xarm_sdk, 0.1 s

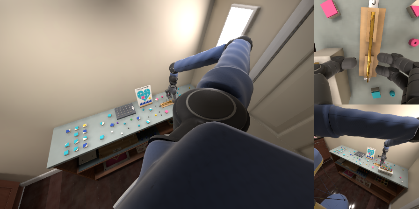R 385 -840 58, -3 2 -100, 84 -54 -4, 40, tips 0 -32 158, 15 31 161, -15 30 161. Base. Head -58 48. Camera 94 -79 878, 35 -57 -75, -85 -52 0
arm.set_servo_cartesian([385.1, -840.3, 58.1, -177.9, 0.3, 57.2])
arm.set_gripper_position(221)
arm.move_thumb(0.0, -31.7, 158.3)
arm.move_index(15.2, 30.5, 160.6)
arm.move_middle(-15.2, 30.4, 160.7)
base.move(0.0, 0.0, 0.0)
head.move(-58.5, 48.0)

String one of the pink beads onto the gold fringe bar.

arm.set_servo_cartesian([386.8, -842.5, 67.1, -177.9, 0.3, 57.2])
arm.set_gripper_position(180)
arm.move_thumb(0.0, -26.7, 158.3)
arm.move_index(15.2, 24.5, 159.6)
arm.move_middle(-15.2, 24.4, 159.7)
